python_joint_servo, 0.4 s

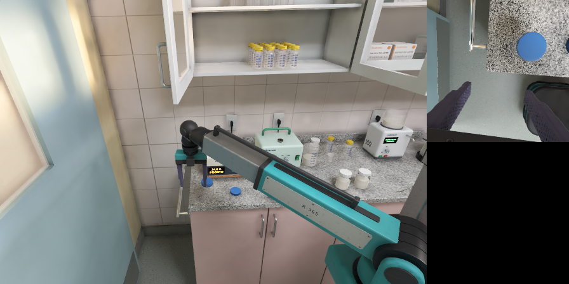R joints 41 100 214 0 -101 -127, 595 -472 148, 0 0 -100, -100 7 0, 92. Torso joints 664. Camera 524 361 804, -2 -88 -47, -100 4 -2
arm.servo_j([0.714, 1.752, 0.214, 0.001, -1.756, -2.216])
arm.gripper.move(0.092)
torso.move(0.664)

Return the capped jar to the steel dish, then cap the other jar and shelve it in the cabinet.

arm.servo_j([0.832, 1.736, 0.234, 0.001, -1.741, -2.628])
